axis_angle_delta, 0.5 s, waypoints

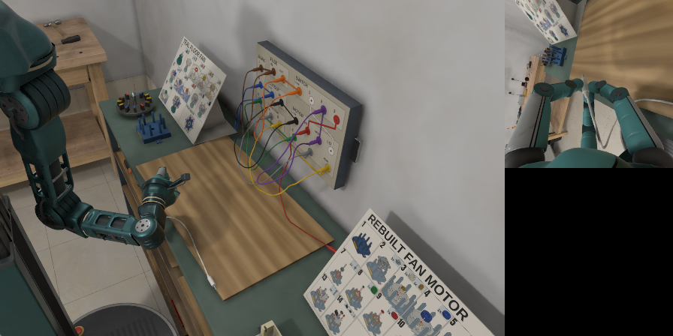R 331 55 972, 42 76 -50, -21 -46 -86, 5, tips 0 -19 151, 6 3 153, -6 3 153. Base. Camera 121 -834 1766, 38 67 -63, 88 -48 2

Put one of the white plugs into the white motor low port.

position: 5.7 -16.7 5.7; rotation: 0.14 -0.14 -0.98 34.3; gripper: 0.7; thumb: 0.0 0.8 -0.4; index: -1.5 -0.9 -1.0; middle: 1.7 -1.0 -1.1
base: 0.0 0.0 0.0
